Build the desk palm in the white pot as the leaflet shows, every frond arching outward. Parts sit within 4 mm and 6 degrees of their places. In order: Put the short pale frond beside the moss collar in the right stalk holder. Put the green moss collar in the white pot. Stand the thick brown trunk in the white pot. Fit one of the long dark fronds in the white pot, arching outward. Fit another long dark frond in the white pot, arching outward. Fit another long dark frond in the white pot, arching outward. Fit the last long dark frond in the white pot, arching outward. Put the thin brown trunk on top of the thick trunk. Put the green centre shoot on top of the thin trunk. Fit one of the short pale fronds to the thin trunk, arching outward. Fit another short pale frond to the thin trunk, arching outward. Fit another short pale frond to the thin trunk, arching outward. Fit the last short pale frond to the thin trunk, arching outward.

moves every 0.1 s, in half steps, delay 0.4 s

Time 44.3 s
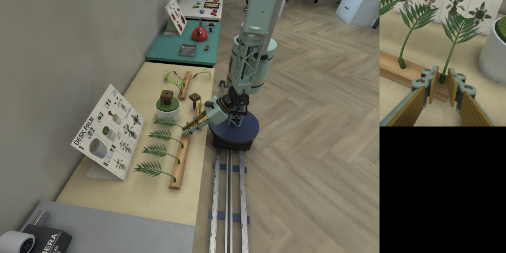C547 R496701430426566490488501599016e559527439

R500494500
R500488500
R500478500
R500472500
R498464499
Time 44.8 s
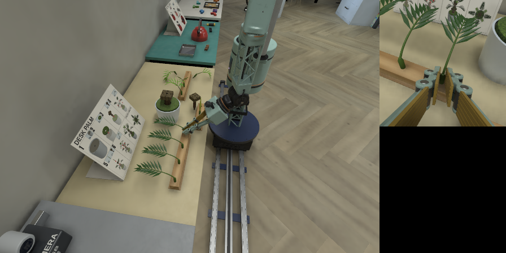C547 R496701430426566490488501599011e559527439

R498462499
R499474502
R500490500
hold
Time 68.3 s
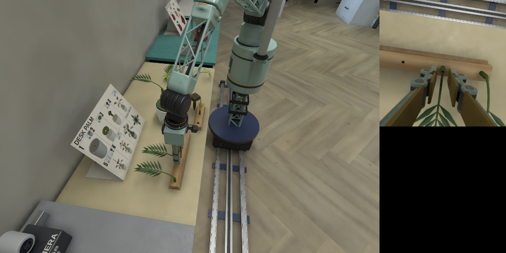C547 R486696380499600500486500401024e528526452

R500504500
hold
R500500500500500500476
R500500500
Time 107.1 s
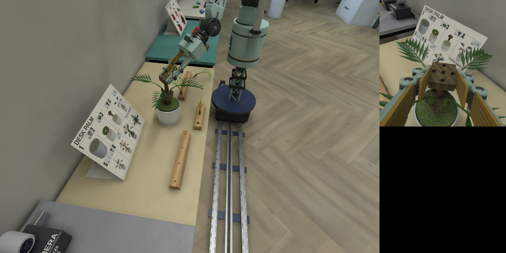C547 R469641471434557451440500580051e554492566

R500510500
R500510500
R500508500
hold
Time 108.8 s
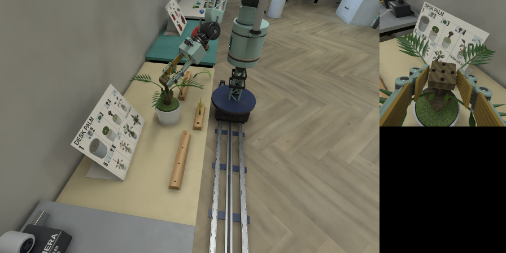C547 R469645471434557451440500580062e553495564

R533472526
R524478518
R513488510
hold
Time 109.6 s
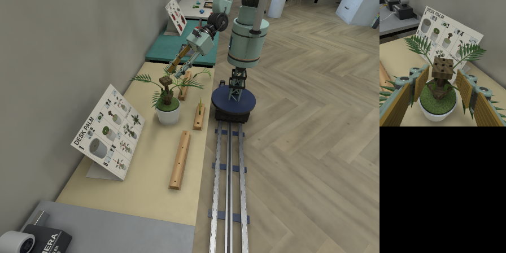C547 R479636478434557450440500580062e560485570

R534484488
R555476481503502500500
R566478480504502498500
R581482477504506495500
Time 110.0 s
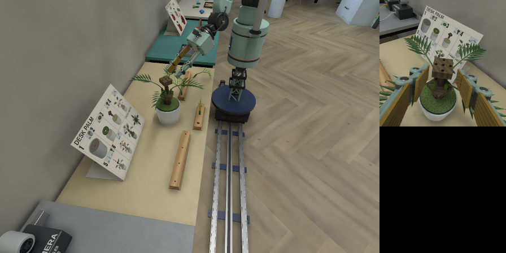C547 R479636478434557451440500580062e561484570

R593488478504512495500
R597500479505520494500
R595514482506526495500
R595528488505532494500
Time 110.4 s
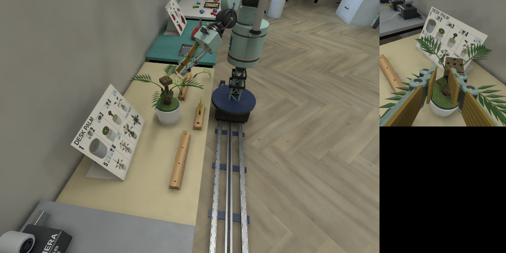C547 R491632475435558452441500580026e568481570

R597544489505538494500
R592560492504540495500
R581574497504540498500
R566586500502540501500
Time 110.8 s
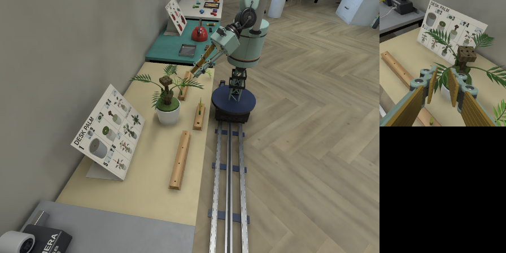C547 R510632470431562463453500588026e583480565

R554596501500540503500
R540606503499538504500
R528610504500536507500
R512610504498530509500
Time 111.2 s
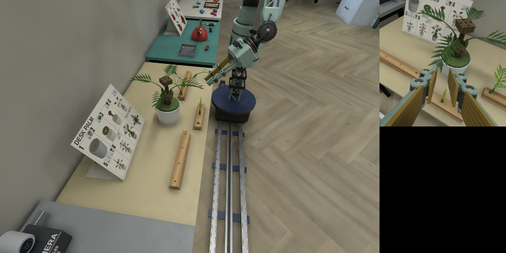C547 R528645469426565483478500598026e598491552

R500606503500524510500
R489594504500514507500
R483584502498504506500
R478568503
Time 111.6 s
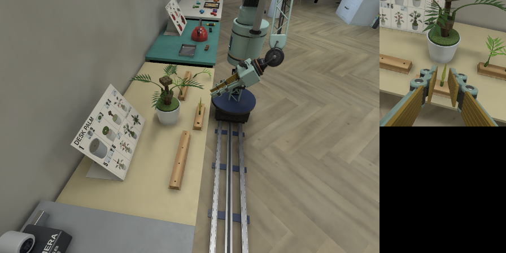C547 R536666470422562504506500600026e606514536

R474558500499496502500
R474544500
R476532502
R484516501
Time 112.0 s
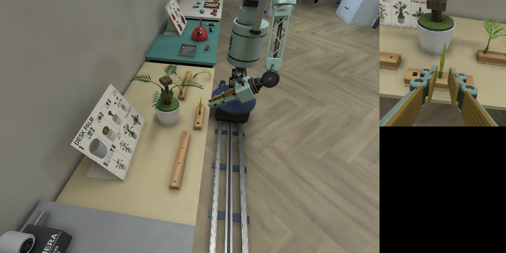C547 R533685470419558513516500599026e606537526

R492506501
hold
hold
R486512502500500500500
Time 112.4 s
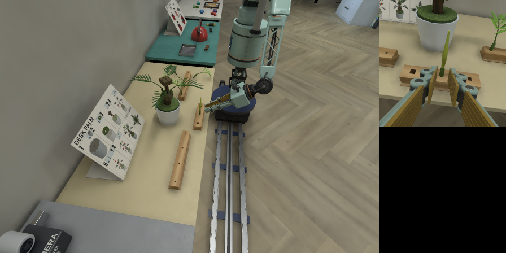C547 R528694470419557512515500599026e603545523

R472522504
R462530504
R463524502
R470518502500500500500
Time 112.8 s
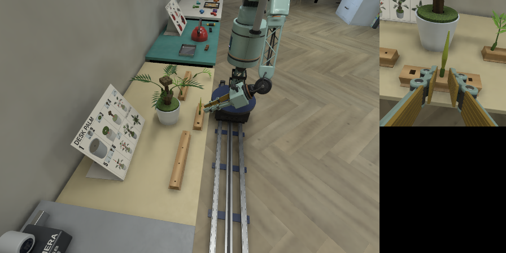C547 R528694471419558511514501599026e602545523

R479514504
R490508503
R494504501500498500500
R497502500
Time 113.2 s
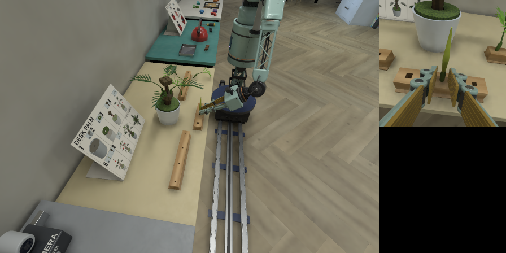C547 R521699471419558512515500599026e597550523

hold
hold
R500500500500500500475
hold
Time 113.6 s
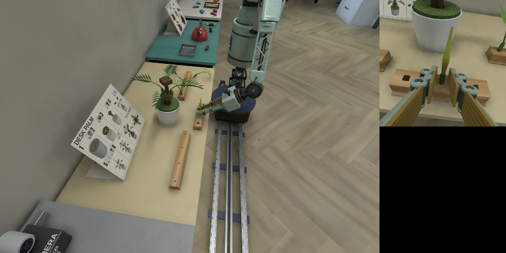C547 R518701472419558512514500599026e595551522

hold
hold
hold
hold
R500498500
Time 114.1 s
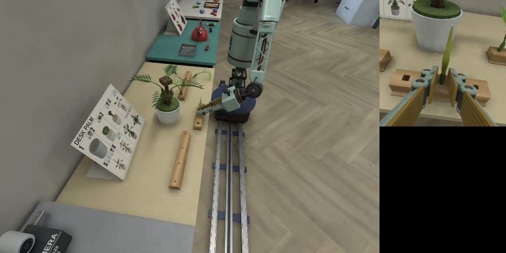C547 R518701472419558512514500599017e595551522

R500494500
R500488500
R500480500
R500472500
R500464500
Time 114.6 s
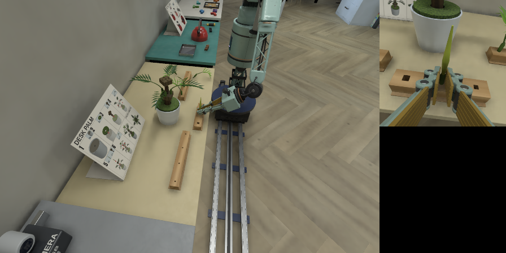C547 R518701472419558512514500599011e595551522

R500462500
R500474500
hold
hold
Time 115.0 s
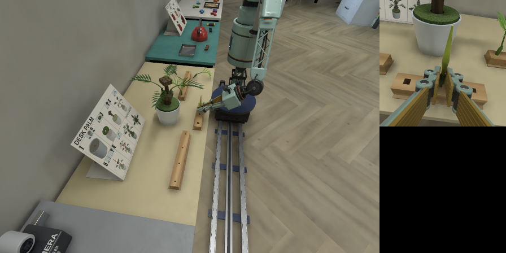C547 R518696472419558511514500599011e595548523

hold
R500480500
R499460502
R499440512497502500500
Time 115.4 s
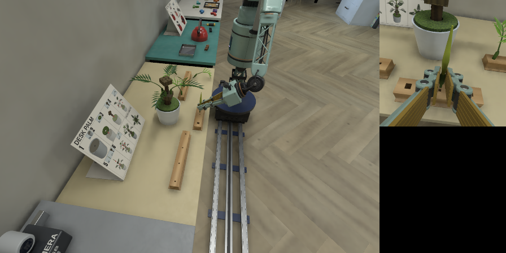C547 R518692472419558512514500599011e595543525

R493434525496502502500
R482426539490504503500
R471418551486508505500
R456414554481510505500
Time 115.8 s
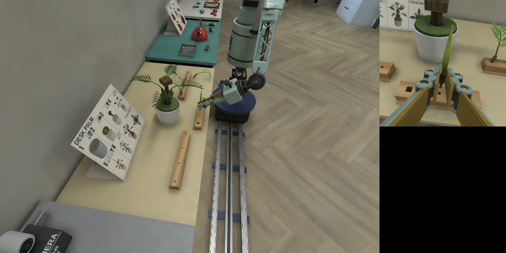C547 R518687472419557511514500599011e595541526

R449410549478512509500
R443408542478512509500
R440406535483508509500
R436406527488500506500
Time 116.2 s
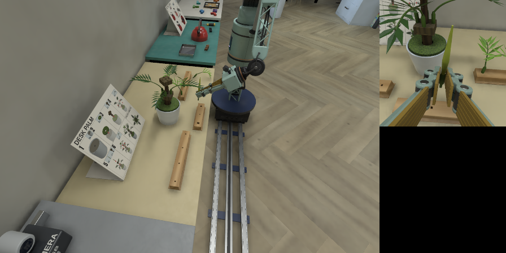C547 R514671481418556507516510598011e594524532

R437406520495488504500
R440412512502476501500
R444420505506468499500
R450432497510462500500
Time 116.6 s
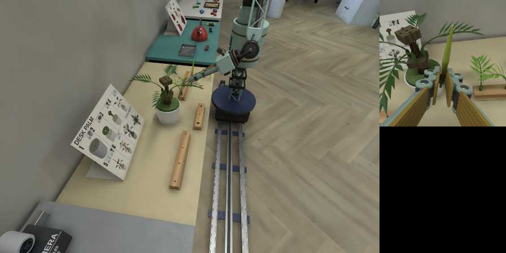C547 R502652489415553503519525595011e588507543

R453440492513462500500
R454448487513462500500
R456450481513464500500
R457456474514462501500
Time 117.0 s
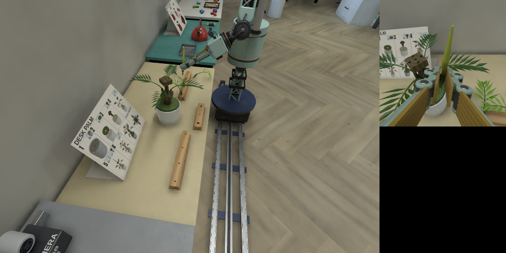C547 R490634491416553489502524597011e580490557

R457462467514462501500
R455472457513462503500
R458482450510464503500
R465500443508466503500
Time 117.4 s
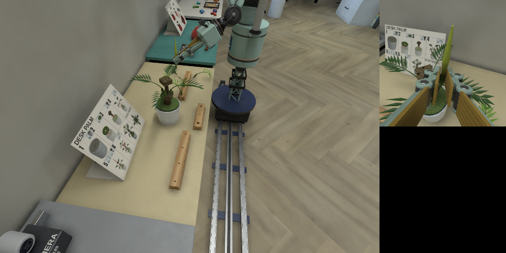C547 R481624488421555473477513596011e573480569

R473516444506470502500
R481532453503476502500
R488542466502480501500
R496544482
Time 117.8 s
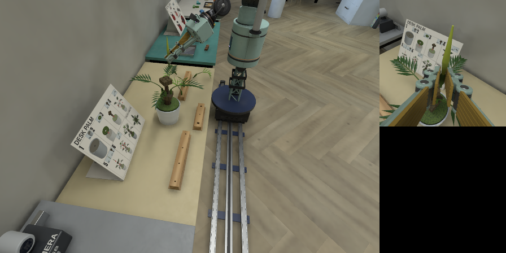C547 R472619479428557461454503589011e566476576

R499538494
R501522498
hold
hold
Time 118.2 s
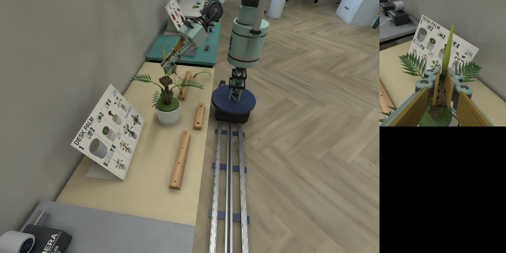C547 R469625471434558453441499581011e559481574

hold
hold
R500502500
R502504501497500500500
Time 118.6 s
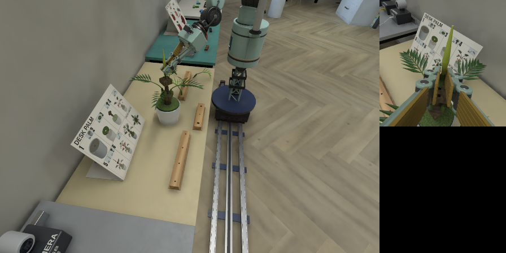C547 R468629471434558451440500580011e557485572

R500508500
R500510500
R500512500
R500512500
R500510500
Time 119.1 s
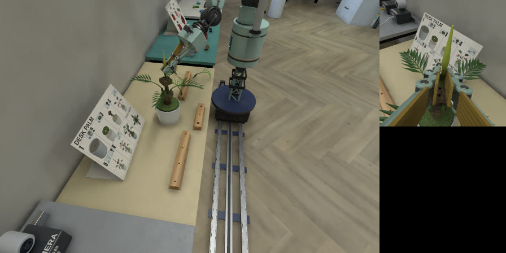C547 R469629471435558451440500580011e557485572

R500510500
R500510500
R500512500
R500514500
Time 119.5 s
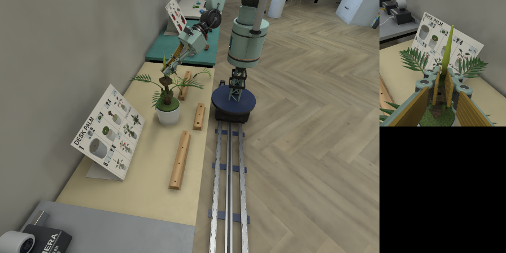C547 R469632471434557451440501580011e556486571

R500512500
R500512500
R500510500
R500506500
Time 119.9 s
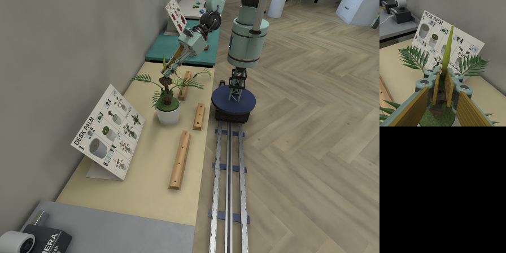C547 R468634471434557451440501580011e556488570

hold
hold
hold
R500504500501500498514
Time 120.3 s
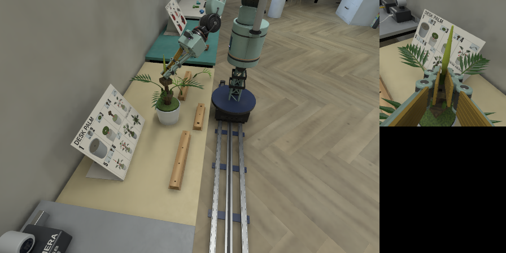C547 R469636471434557451440501580011e555489569

R500504500501500498509
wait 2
R500498500
R505494504
R510490507
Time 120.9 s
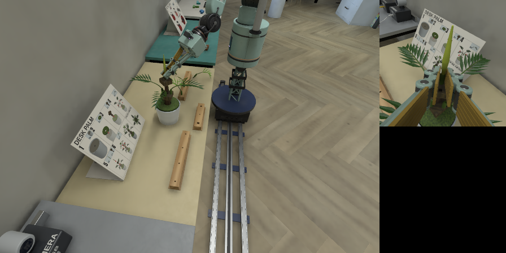C547 R468636471435557451440500580012e555489569

R519482515
R529476522
R535472527500500500500
R535468527
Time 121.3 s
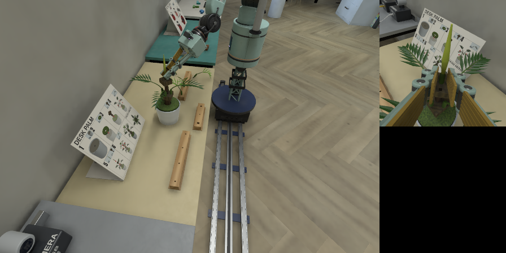C547 R469636471435558451440500580020e555489569

R527474524
R519482517
hold
R503500502
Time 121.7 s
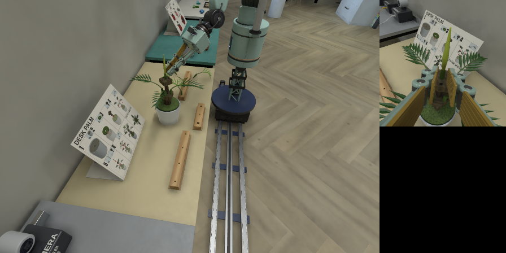C547 R474631475435557450440501580021e559483572

hold
hold
R517498498
R534500496
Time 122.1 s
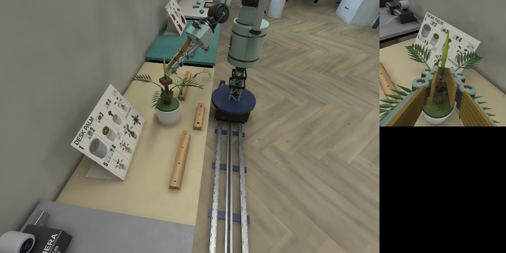C547 R479627478435557450440501580021e562479575

R545498494
R545500494
R539502495
R534502496
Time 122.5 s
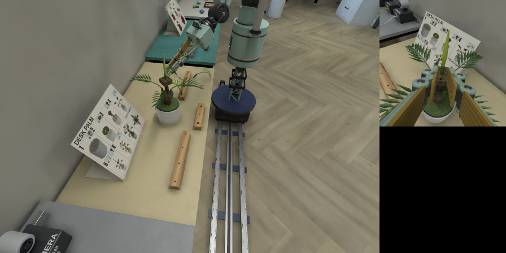C547 R479628478435557451440501580021e563478575

R516502499
R506500499
hold
hold
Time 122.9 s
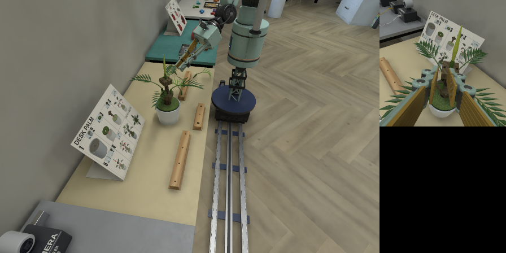C547 R489627477435557450440501580021e569477573

hold
hold
B500501500
B500504500
B500508500
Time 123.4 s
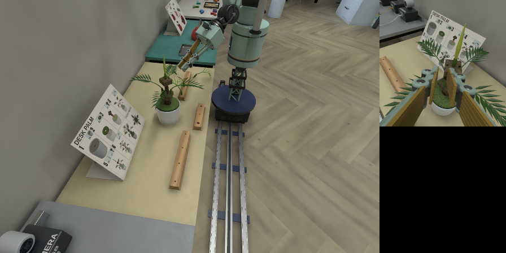C547 R491628477435557451440501580021e570477573

B499512500
B499515500
B500519500
B500523500
B499527500
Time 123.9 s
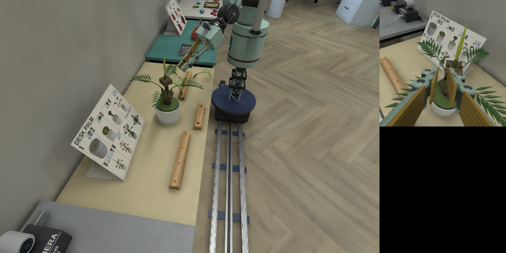C547 R491627475435557450440501580021e570477572

B499530501
B500534501
B500538500
B499541500
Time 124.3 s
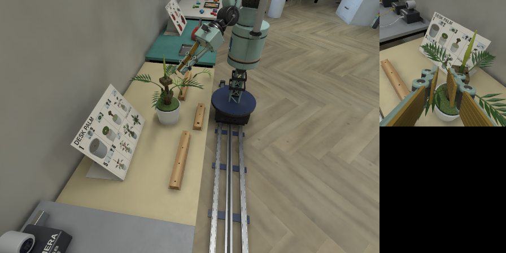C547 R489628468435557450440501580021e569477564

B499544500
B499547501
B499551500
B499554500
